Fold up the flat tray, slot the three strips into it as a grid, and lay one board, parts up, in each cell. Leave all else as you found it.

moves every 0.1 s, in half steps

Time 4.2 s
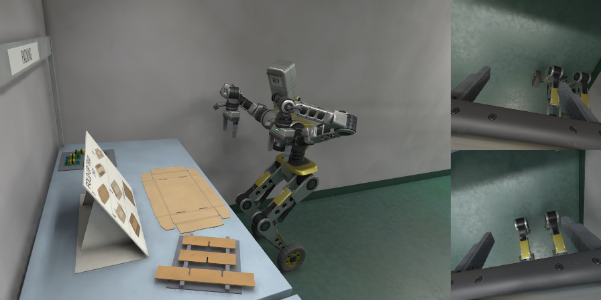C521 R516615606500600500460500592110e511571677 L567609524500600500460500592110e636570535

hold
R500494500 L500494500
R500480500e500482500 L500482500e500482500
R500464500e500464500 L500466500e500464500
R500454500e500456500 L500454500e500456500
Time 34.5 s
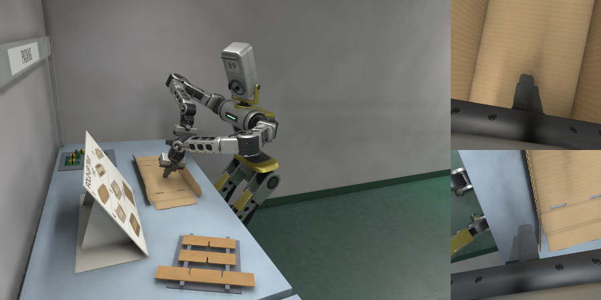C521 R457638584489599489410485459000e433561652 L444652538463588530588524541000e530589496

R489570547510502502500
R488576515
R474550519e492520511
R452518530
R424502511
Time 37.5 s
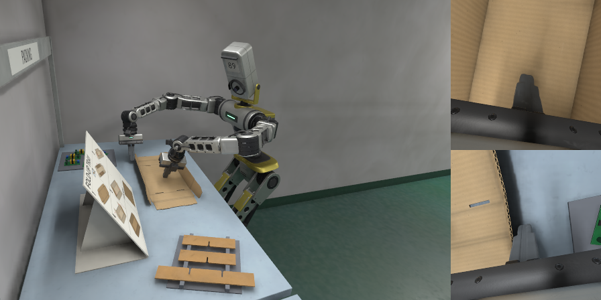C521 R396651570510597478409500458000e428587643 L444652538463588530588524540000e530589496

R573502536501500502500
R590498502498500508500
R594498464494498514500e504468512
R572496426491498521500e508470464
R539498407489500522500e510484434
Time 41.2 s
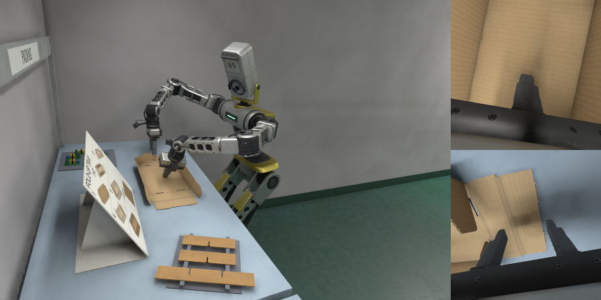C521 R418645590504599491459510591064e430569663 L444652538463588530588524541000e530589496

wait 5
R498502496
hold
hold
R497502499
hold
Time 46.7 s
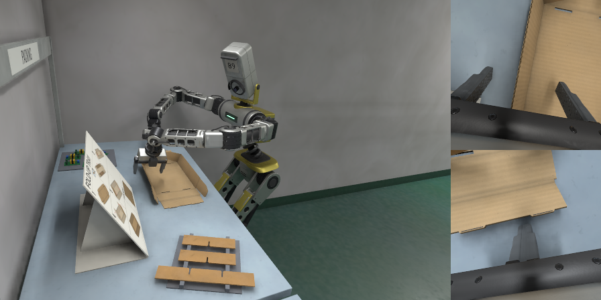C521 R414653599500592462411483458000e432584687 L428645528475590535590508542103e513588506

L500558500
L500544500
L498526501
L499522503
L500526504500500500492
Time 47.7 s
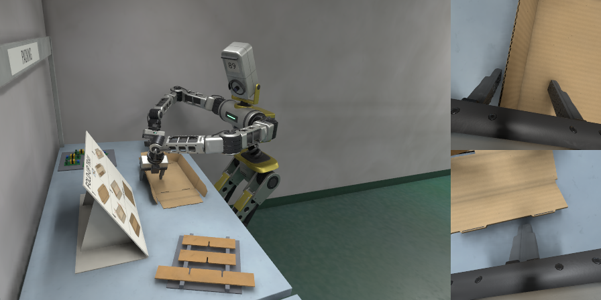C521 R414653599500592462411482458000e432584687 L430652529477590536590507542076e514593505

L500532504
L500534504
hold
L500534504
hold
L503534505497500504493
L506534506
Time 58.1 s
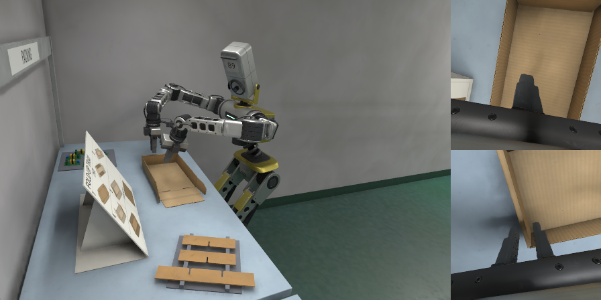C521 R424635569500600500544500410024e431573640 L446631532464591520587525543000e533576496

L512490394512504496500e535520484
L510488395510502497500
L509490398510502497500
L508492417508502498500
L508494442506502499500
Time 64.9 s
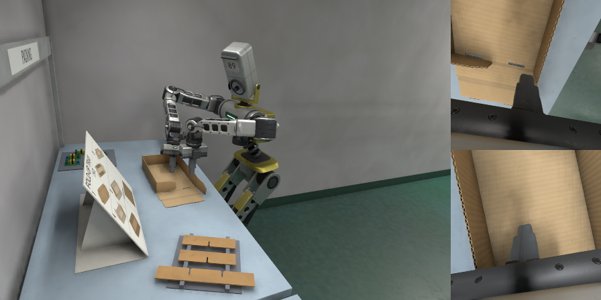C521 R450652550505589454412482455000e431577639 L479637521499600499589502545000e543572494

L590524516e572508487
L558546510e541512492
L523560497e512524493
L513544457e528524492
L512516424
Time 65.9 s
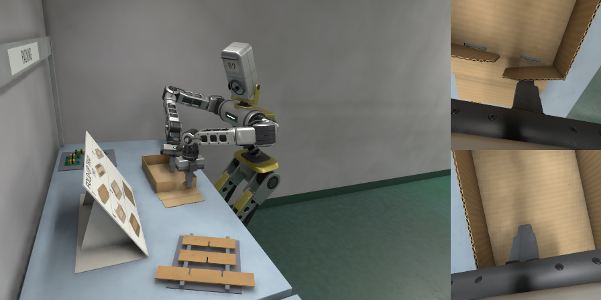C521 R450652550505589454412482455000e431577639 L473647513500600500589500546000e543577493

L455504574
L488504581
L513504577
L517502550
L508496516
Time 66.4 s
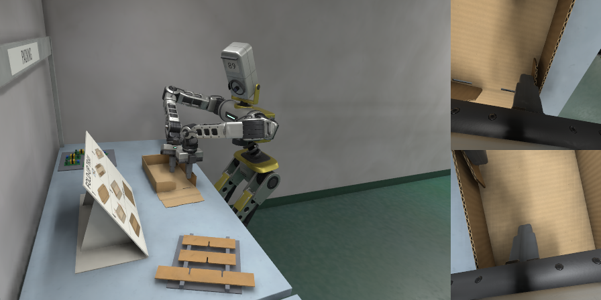C521 R450652550505589454412482455000e431577639 L472647530500600499589501546000e533574497

L489466483
L478434467502498499500e507472505
L483442468502482499500
L493466479504464498500
L499482469504446498500
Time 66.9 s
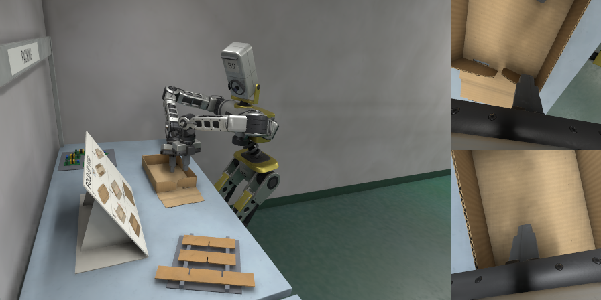C521 R450652550505589454412482455000e431577639 L470635524500600501578499562000e535570497

L502490453505432497516
L504498444506428499500e523500492
L504502439504428500520e526498493
L503504437504430498500e523504492
L504506435505430497518e521506493
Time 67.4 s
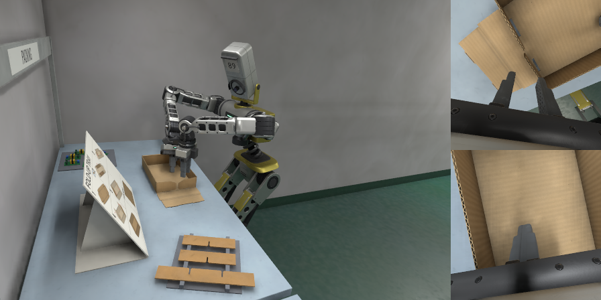C521 R450652550505589454412482455000e431577639 L471634509499600505521495598048e542570495

L504506435505428497500e520504494
L503506437504428498511e520506494
L503522437504430498500e515510494
L502538440504434500500e508516494
L502552461504458498500e502520495
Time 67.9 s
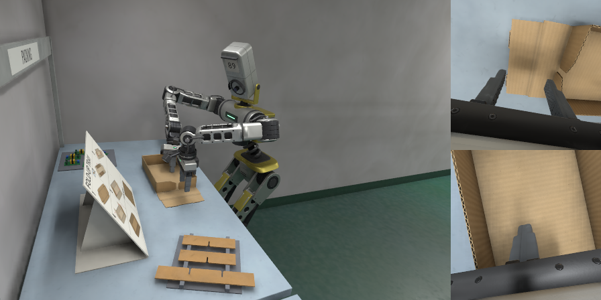C521 R450652550505589454412482455000e431577639 L473639493496600508457491590064e546573494

L500556482502484499500e495520496
L497538495
L499514498
hold
hold
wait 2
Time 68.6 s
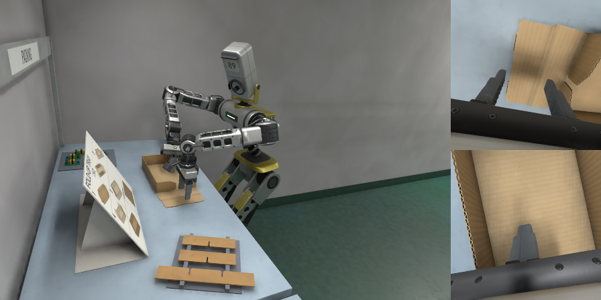C521 R450652550505589454412482455000e431577639 L473645492495600508454490589064e546576493

hold
L497504499
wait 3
L497526495
L497548495
L497546495
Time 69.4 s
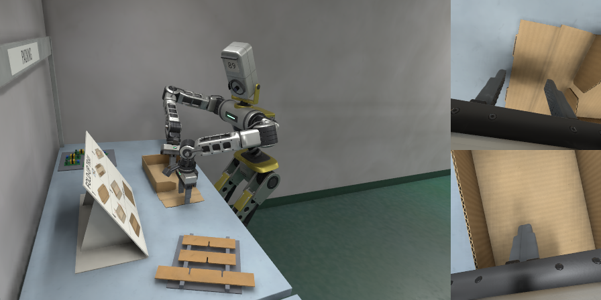C521 R450652550505589454412482455000e431577639 L473650492496600509454490589064e545578493

L498532496
L499518498
L498510501
L494510510
L490510519
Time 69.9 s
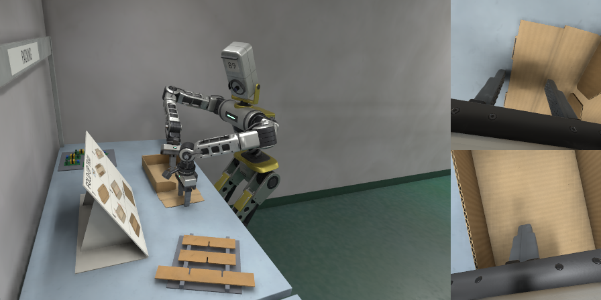C521 R450652550505589454413482455000e431577639 L473653492496600507454492589065e544579493

L488510520
L491506514
L492496511506500503500
L492486511512500505500
L490472515517500507500
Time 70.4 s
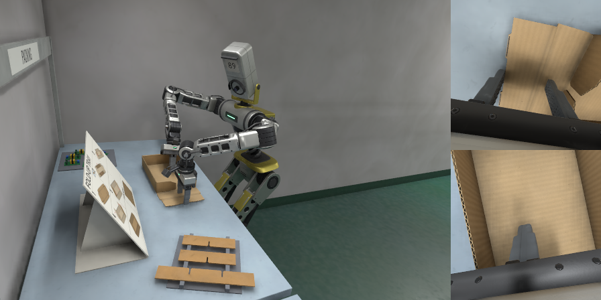C521 R450652550505589454413482455000e431577639 L472651494495599510454488588067e544579493

L488464520521500509500e515492499
L485464526524502512507
L481468533527502513500
L479472538524502512500
L477478542524502510500
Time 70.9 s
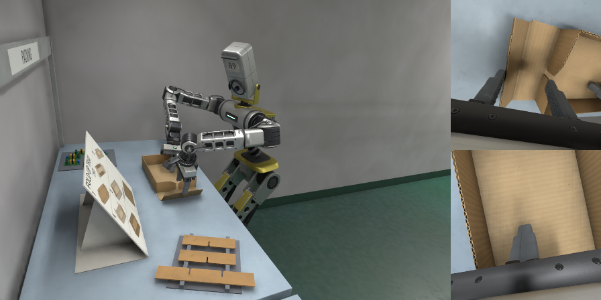C521 R450652550505589454413482455000e431577639 L470641498487596525455472585066e547578492

L477486542521502509500
L486492525517508511490
L521496471504538525480
L556498418489572540466e572540487
L563510405477588542500
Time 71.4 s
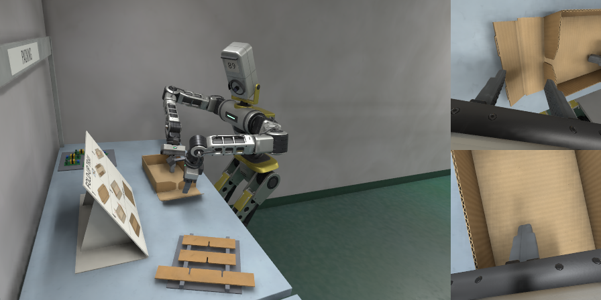C521 R450652550505589454412482455000e431577639 L475637492477591535498464593064e555583491

L548526420466594538460
L517540443461596537460
L493554461460596535460
L484560486461594534471
L484556508468590533500e507518501
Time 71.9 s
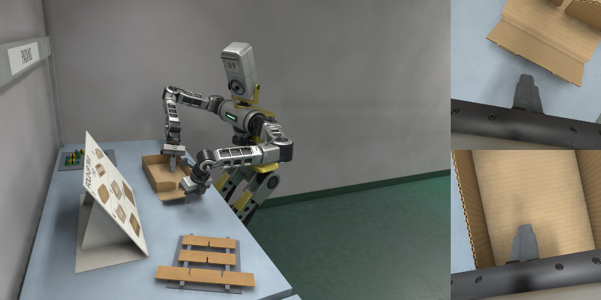C521 R450652550505589454412482455000e431577639 L478650482472593524579509561000e561590490

L490536512480558522500e504506500
L496514505
L499504498498504501500
hold
hold
hold
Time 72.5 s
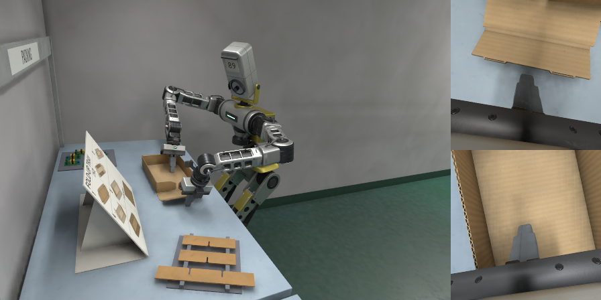C521 R450652550505589454412482455000e431577639 L477653483470593523588518545000e562591490

L486504521505500502500
L475504543511500503500
L473504548511502503500
L475506547
L477506542505502502500
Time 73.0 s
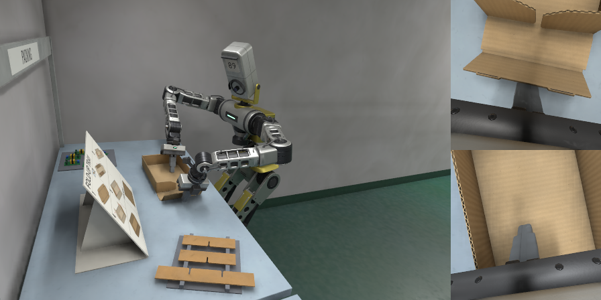C521 R450652550505589454413482455000e431577639 L472652493468590528588517545000e560592490

L483498527505500502500
L489488517506500503500
L488478520509502504500
L485474524
L485476526503506501510
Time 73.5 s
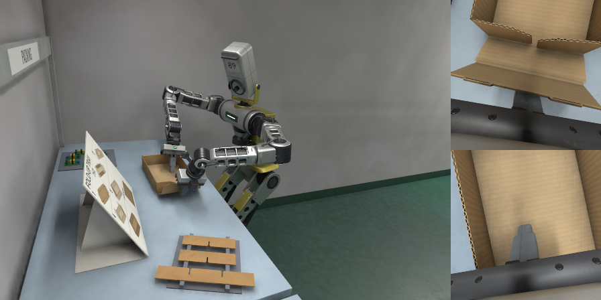C521 R450652550505589454412482455000e431577639 L470648498465588532587518546000e559591490

L483480527494526506500
L483482520483548511525e480490501
L487478509477568517500e476486501
L487468500475580520514e471488502
L486458496475586522500e470490503
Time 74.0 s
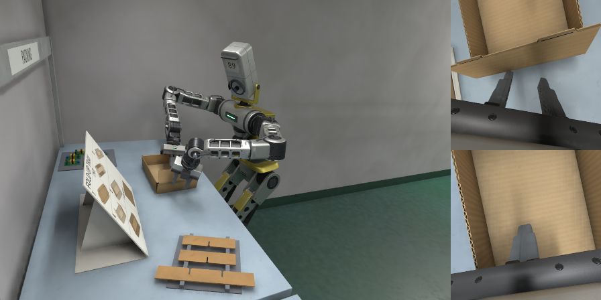C521 R450652550505589454412482455000e431577639 L466641502471590533595532496043e554588490

L482458496475590522500e462488504
L470472507477592521500e455492508
L461488521480588522500e442494510
L457508530486572516500
L461522532490552510500
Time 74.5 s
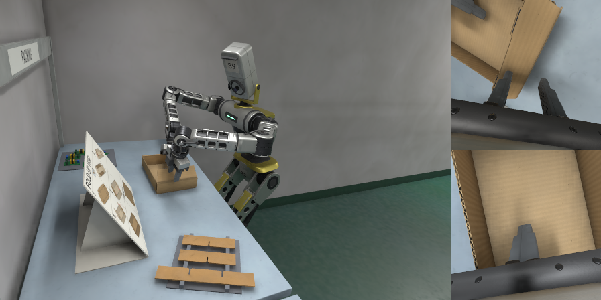C521 R450652550505589454412482455000e431577639 L458634506481592534553539424043e540587493

L470532520490526503500
L480534506490508498489
L491534496486500494500
L495534491478498489488
L497536490473498487500
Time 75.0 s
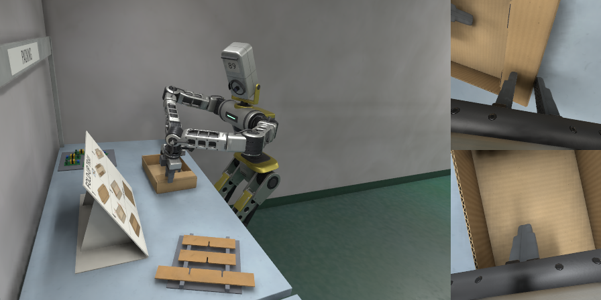C521 R450652550505588454413481455000e431577639 L454640509488596524544527414029e533587495

L496544493472498485500
L496554493472498485500
L496552493476500488500
L499542494484500491503
L502542495491498496500e491502505
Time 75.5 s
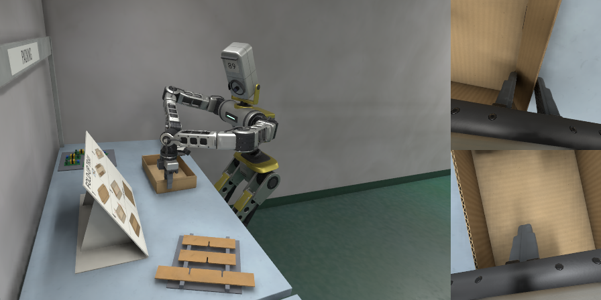C521 R450652550505588454412482455000e431577639 L454649509499600502545502411032e525587498

L502528495e500498500
L502512492499498498468e502500499
L504504486
L506500481
R499530498504500500500 L507496483
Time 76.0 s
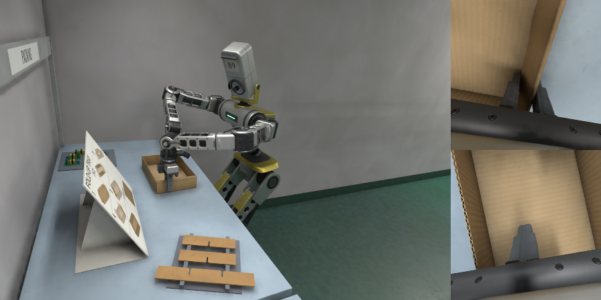C521 R451652549505588453413482455000e431577639 L454652508500600500546500411016e525587498

L502492490
hold
hold
hold
hold
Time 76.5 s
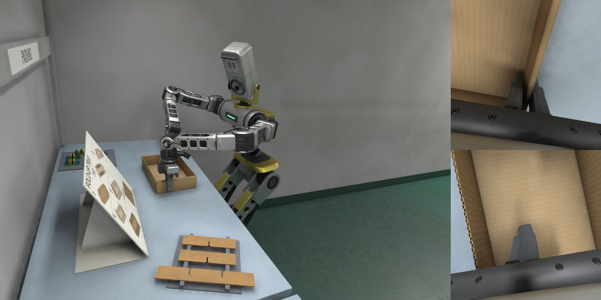C521 R451652549505589454413482455000e431577639 L455652507500600500546500411011e525587498

hold
hold
hold
hold
hold
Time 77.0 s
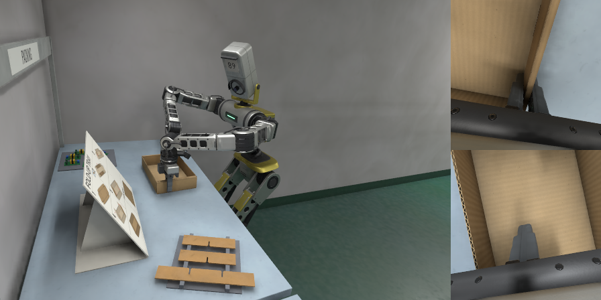C521 R451652549505589454413482455000e431577639 L455652507500600500546500411009e526587498

hold
hold
hold
hold
hold
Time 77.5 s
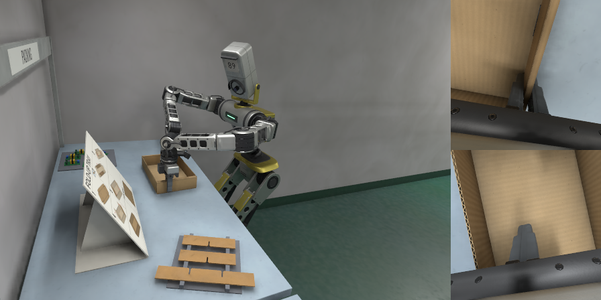C521 R451652549505589454413482455000e431577639 L455652507500600500546500411008e525587498

hold
R497500499 L498496496
R499468498503500501500 L497498499
R506428486505502509500e517450489 L500500500
R516412471507504517500e532432463
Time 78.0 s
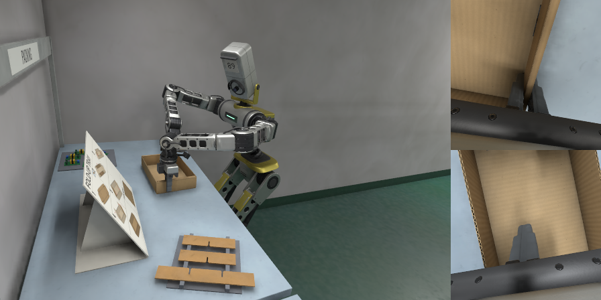C521 R451645548503590456413481455000e432572638 L454652507500600500546500411008e525587498

R538440439509504518500e547448423 L502502499
R556476409509504518500e564474387
R564494398508504519500e578494375
R565498400508504519500e587506386
R554510415506504515500e583518404
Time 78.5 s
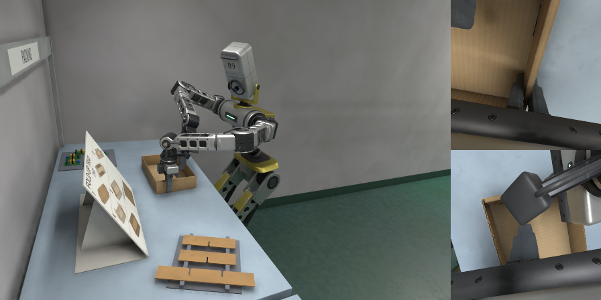C521 R466636525485592464415470456000e451566610 L455652507500600500546500411008e525587498

R541524436504504512500
R519530463
R503530485
R500536491e493534495 L497508504500500500500
R497542490500498500500e492540493 L497514504
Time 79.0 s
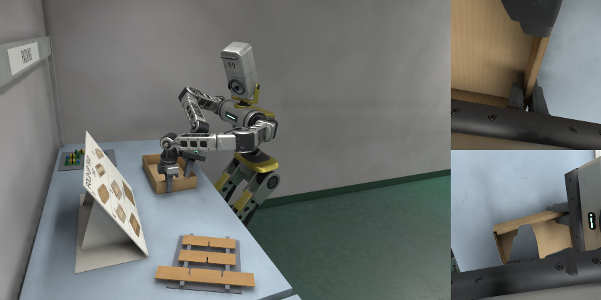C521 R471640517479592466416465458000e460571601 L455652506500600501546501411008e526587498

R498542492 L498522505
R498542492 L498530505
hold
hold
L500530504
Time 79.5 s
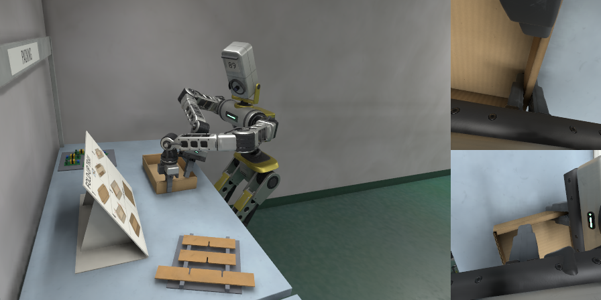C521 R471640517479591465416464458000e459572601 L455652506499600500546501411009e526588498

hold
hold
hold
L498518505
L498512505499500498515
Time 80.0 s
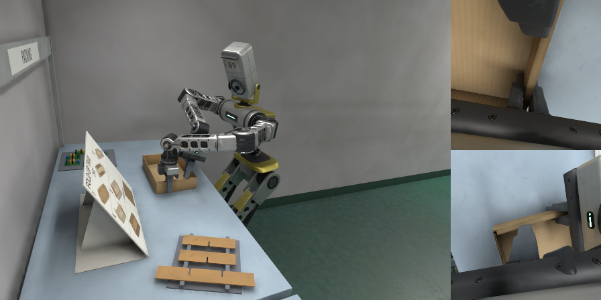C521 R471640517479591465416465458000e459572601 L455653506499600500546501411009e526588498

R498534492 L498508505
R499524494 L499500503
R498498501 L499480498
R496474509 L497456499
R476466535499498494500 L500438500
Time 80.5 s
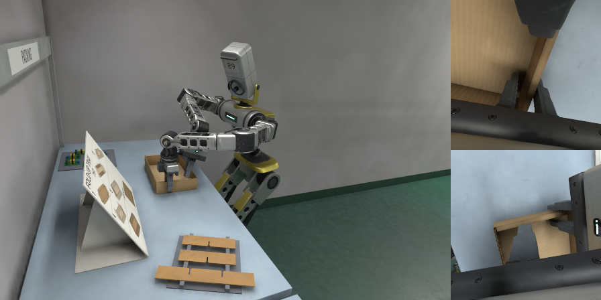C521 R471639516480592466416466457000e459571602 L455650507499600500546501411024e526586498

R453476566497498490500e435472569 L500434500
R440486579494498489500e425476589 L498446501
R438488585493498488500e427486597 L500460500
R438486585495496487500e433496604 L502480499
R438486585495496487500e443504605
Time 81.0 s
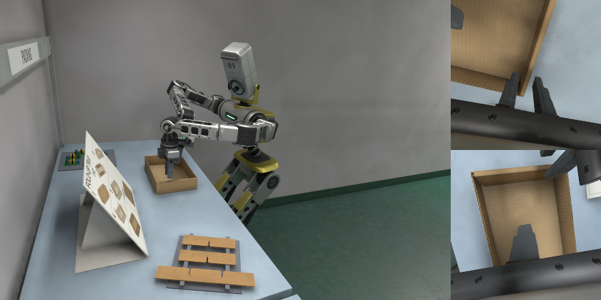C521 R456632537490592461414472456000e440566626 L455635507499600500546500411024e527580498

R439488586495498487500e453508608
R439488586496498488500e462514608
R440486584496496488500e471518608
R443488580495496487500e480522603
R453490566497498490500
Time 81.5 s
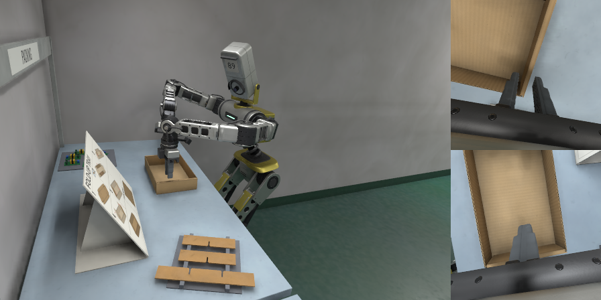C521 R439629560503590456413480455000e430570656 L455635507499600500546500411024e527580498

R466494547499498494500
R483498523498500496500
hold
R500500500
hold
hold
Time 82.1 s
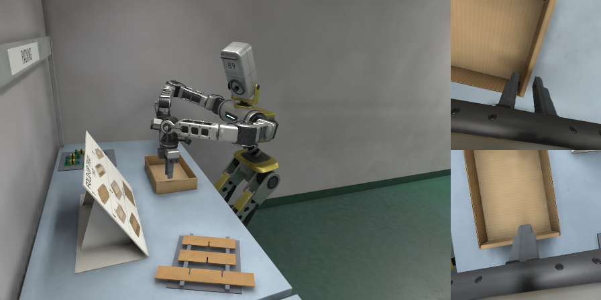C521 R434628567505589455412483455000e429572663 L455635507499600500546500411024e527580498

hold
hold
L501498502
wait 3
L500494500
L500486500
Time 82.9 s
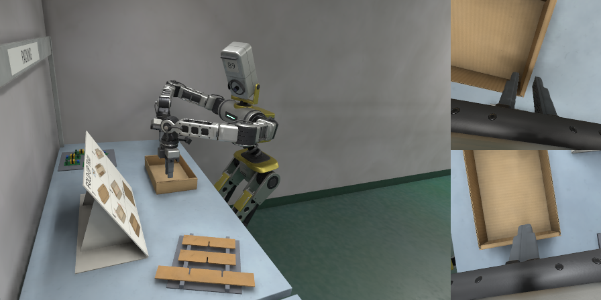C521 R434628567505589455412482455000e429572663 L455635507499600500546500411024e527580498

hold
hold
L500500500
hold
B499500501
B496500508
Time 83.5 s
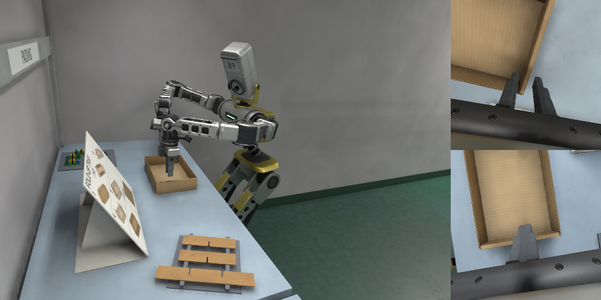C521 R435628567505589455412483455000e429572663 L455633507500600500546500411024e527579498

B491500522
B485500537
B479499550
R502500499 L504500498500498500500 B475498559
R502500499 B473498566
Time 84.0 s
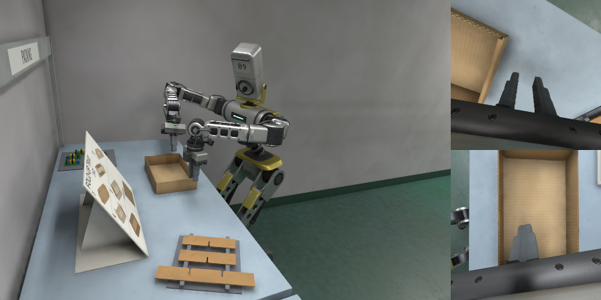C521 R454628555513589457422483440000e431572651 L485633500500600500561500421024e553579503

B472498569
B472499568
B474499563
B478499554
L498500501 B483499543
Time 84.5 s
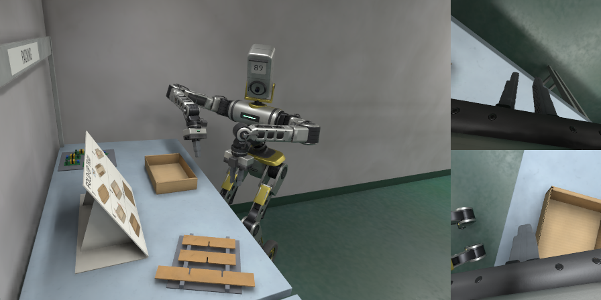C521 R483628545523589461438482423000e438572632 L526633499499600500578500438024e593579519

B488499529
R498500501 L497500499 B494500514
R496500502 L496500500 B504500505
B516500505
B529500510
